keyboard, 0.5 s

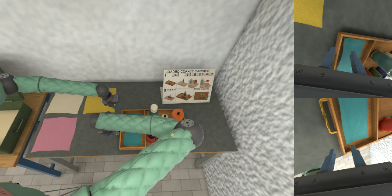R -186 945 371, 34 94 1, 94 -34 3, 40. L -192 946 582, 35 94 1, 94 -35 3, 40. Base. Camera 1902, 2 82 58, 100 -3 0

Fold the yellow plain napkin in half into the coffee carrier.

R> a50 w81 q1 j7 z5 L> a51 w80 q1 j7 z4
